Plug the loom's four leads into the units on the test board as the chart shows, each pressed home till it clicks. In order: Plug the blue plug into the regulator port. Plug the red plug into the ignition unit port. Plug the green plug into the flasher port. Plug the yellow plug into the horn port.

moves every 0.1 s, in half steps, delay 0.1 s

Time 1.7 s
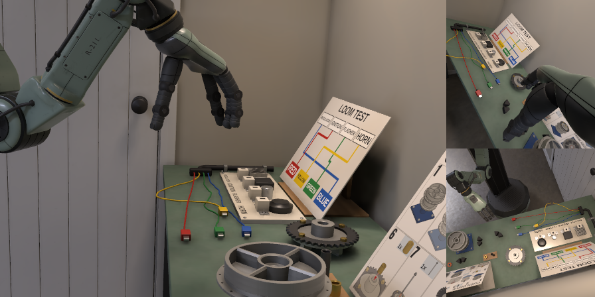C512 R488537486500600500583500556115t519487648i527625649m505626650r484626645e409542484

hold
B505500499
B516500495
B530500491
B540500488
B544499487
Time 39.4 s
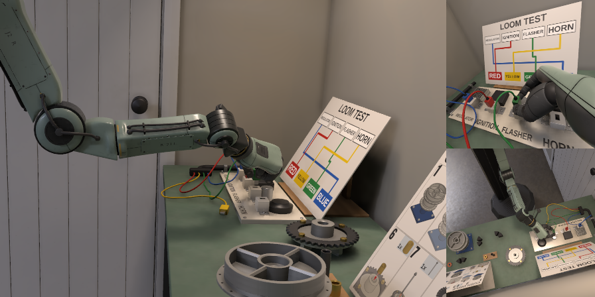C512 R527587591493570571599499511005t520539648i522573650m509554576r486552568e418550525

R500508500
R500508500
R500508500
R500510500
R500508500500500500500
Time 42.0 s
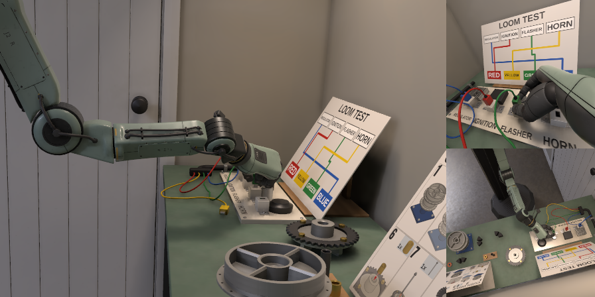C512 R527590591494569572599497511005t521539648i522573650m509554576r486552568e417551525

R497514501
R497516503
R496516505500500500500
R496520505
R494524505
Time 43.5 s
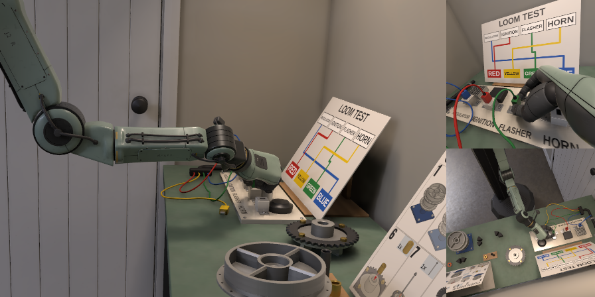C512 R527593591494568573599496512005t523538648i522572650m509554576r486552568e417551524

hold
R502502501
hold
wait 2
R500500500
hold
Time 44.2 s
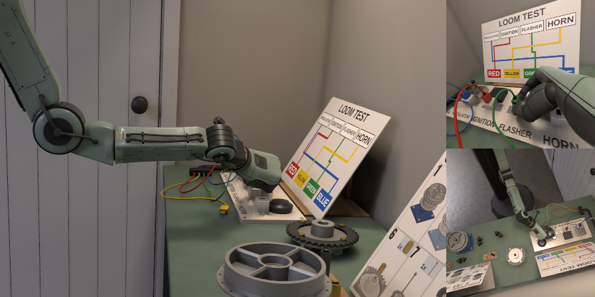C512 R527593591494568573599497512006t522538648i522572650m509554576r486552568e418551524

hold
hold
R502504501t501520494i503481493
R501506503497500501500t500508498i501492498
R501506503496500501500t499500500i500501500
Rt500499500
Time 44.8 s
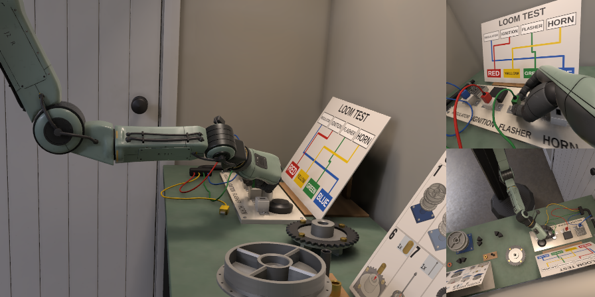C512 R527593591494569572599497512006t523537648i522572650m509554576r486552568e418550525

R501506503498500499500i500501500
R502504501498500499500t500500499i500501500
R500494492t499499499i499503500
R500484481497500501500t500497499i499506500
R500472473491502501500t499497500
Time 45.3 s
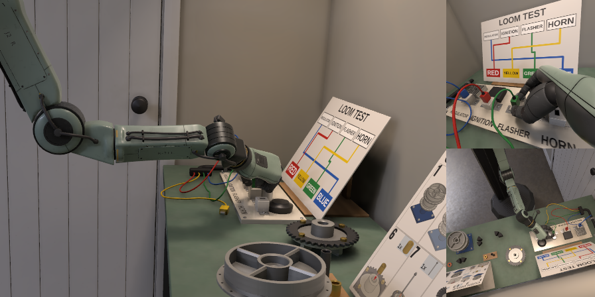C512 R527592589494570571599497512011t522534648i521576650m509554576r486552568e417551524

R497466470485502500500t499498500m500499503r500498503
R493468475477502501500t498500501i499502500m500500507r500497507
R491474482468504502500m500500507r500497508
R492478487463506503500m499501506r500498508
R490480486461506503500t499500500m499501504
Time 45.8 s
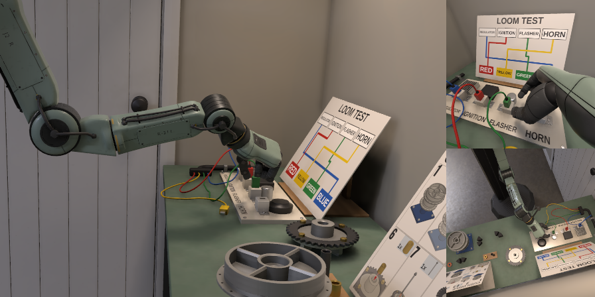C512 R526585582495583555600500509015t521533649i520580650m509553583r487549575e416551524

R483482488461506503500t499500500m500500503r500500503
R478486489461506503500m500500503
R477488493461506503500r500500501
R476492495461506503500m500500502
R475496494461504503500
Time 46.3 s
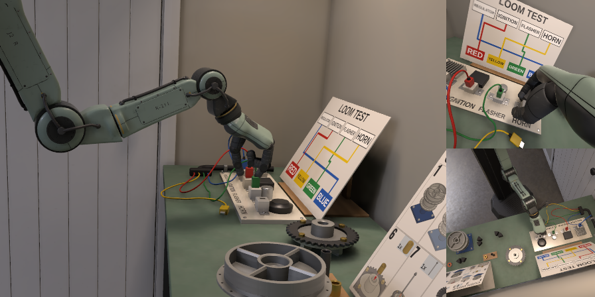C512 R521581577496597523600504501015t520533649i520580650m508554587r487548579e416551530

R475496494461504503500m500499502
R475498494461506503500
R475500492461506503500
R476504495463506503500
R476506495463506503500
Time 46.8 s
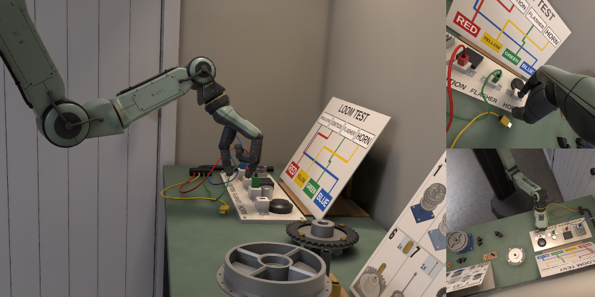C512 R514581573495599488600504493014t520533649i520580650m508553589r487548579e415550537

R476512495461504505500
R480518496461504503500
R485524500461506503500
R487528500461506503500
R493530502463506503500
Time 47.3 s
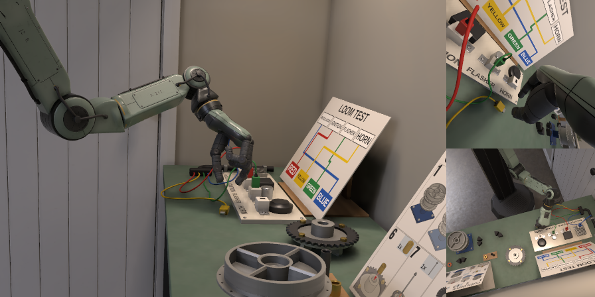C512 R508586570490588454599503486014t520533649i520580650m508553589r487548579e416547545

R495532503463506503500
R497528503470504501500
R497524503477502501500
R498524499485502500500
R498522499494502500500
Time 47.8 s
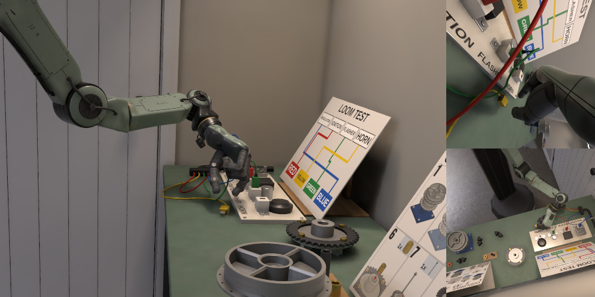C512 R507593570486571431598500481014t520533649i520580650m508553589r487548579e421541555

R500514500
hold
hold
hold
hold
R498516499500498500500
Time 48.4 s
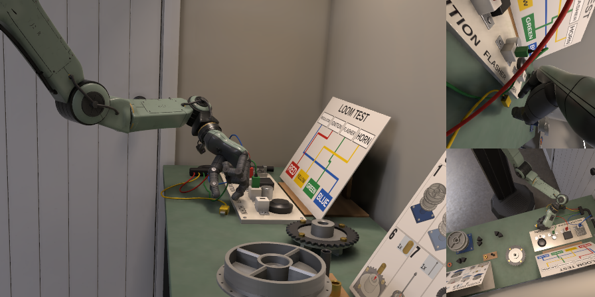C512 R507595570486571431598500480014t520533649i520580650m508553589r487548579e421540555

R496532501500496500500
R496532501501496498500
R498524499
R501520498500500500500
R502514501
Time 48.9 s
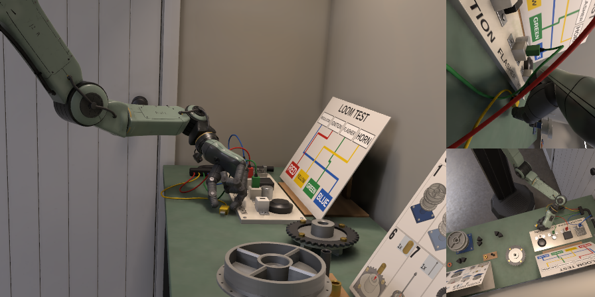C512 R506602570488571430598500482014t520533649i520580650m508553589r487548579e420541555

hold
R500506500
R500506500
Ri500502501
Rt500502500i500501501
Rt500505500i500497501
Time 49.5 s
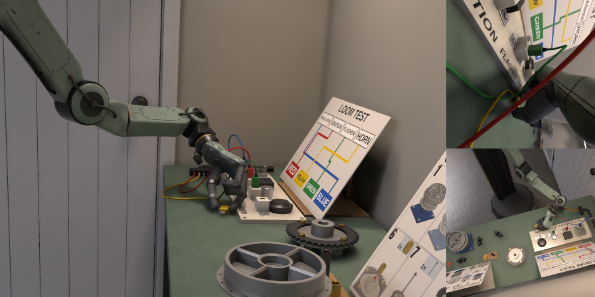C512 R506603570488571430598499482013t520533649i520578650m508553589r487548579e421541556

Rt500505500i501495500
Rt500505500i501494500
Rt500504500
Rt500508498i501492498m500500499r500500499
Rt502516495i503483494m500500496r500500497
Rt503524491i504476490r500500496
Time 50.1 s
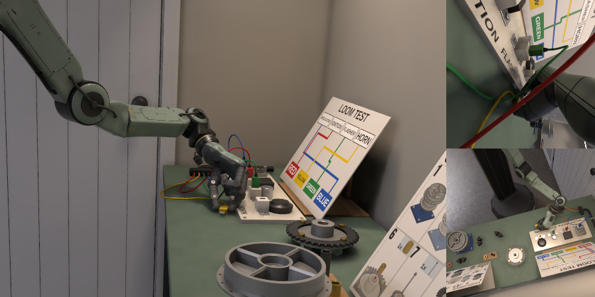C512 R506603570488571430598500482006t519537649i521574651m508553589r487548579e421541556

R500498500t502516495i503484494m500500496
R500482500t501509497i501491497m500500496r500500497
R500466500504498499500m500500496r500500497
R501462498515498500500m500500496r500500497
R500464494525498500500t502511497i502489497m500500496r500501497
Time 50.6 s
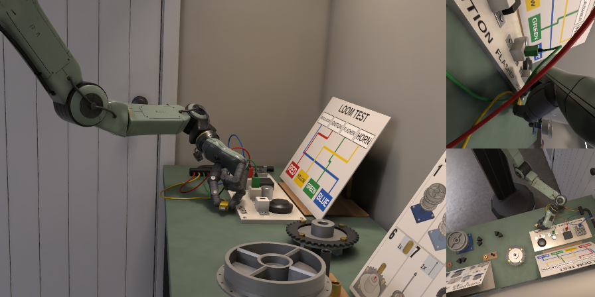C512 R506598570488573432599500483006t519538648i521573650m508553582r487548574e419543553

R500464492532496499500t502514496i502487496r500501497
R500464492534494500500t502516495i502485495m500500497r500501497
R500464492534496500500t502518495i503483494m500501497r500501497
R501464490534496500500t502521494i503480493
R503464490535496501500t503523493i504478492m500501498r500501498
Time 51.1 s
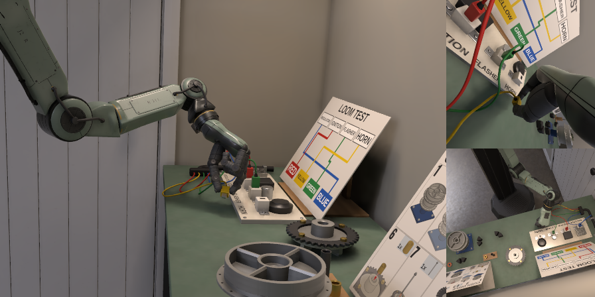C512 R507589569491590458599504488005t520538648i521573650m508554577r487550569e413549541

R503466490536496499500r500502499
R504466487536496499500t503522492
R505468485535494501500
R513472485534494500500
R521478486534496498500
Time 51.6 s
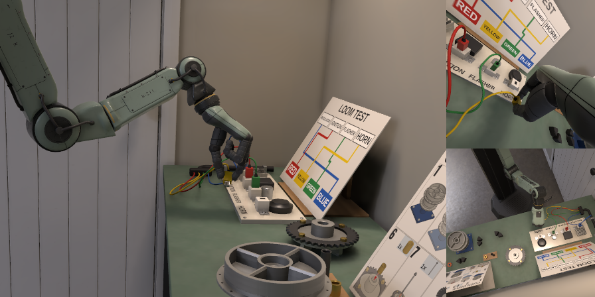C512 R508581567493599487600506495005t520539648i522573650m508554576r487552568e411552534

R527486487536496499500
R531492489535496501500t503518494i503480493
R532496491535496501500t503520493i503478492
R533500494536494499500t503521493i503477491
R533502494536494499500
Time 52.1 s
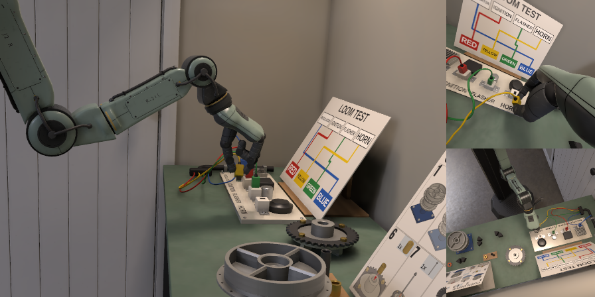C512 R515577566493598520600507501005t520539648i522573650m508554576r487552568e413552526

R533504496538496499500
R533508496538496499500
R533512496536496499500
R531518495536496499500
R526522496534496498500
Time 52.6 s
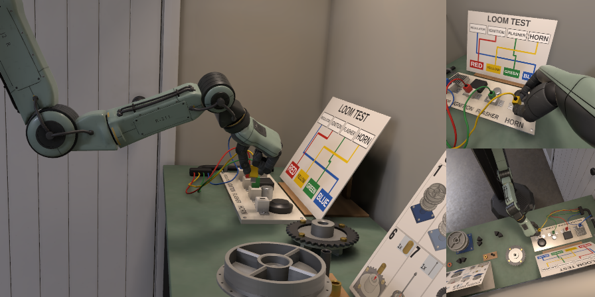C512 R524578566492585552600504509005t520539648i521573650m508554576r487552568e416551520

R522528496530498499500
R518532497523498499500
R511532499
R506528500503502499500
R502518501
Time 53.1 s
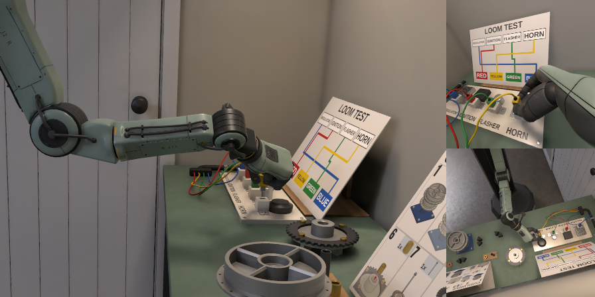C512 R530585566490571570599501513005t520539648i521573650m508554576r487552568e420550517

Rt503515495i503484494
Rt502508498i501491497r500500499
hold
Rt502509498
hold
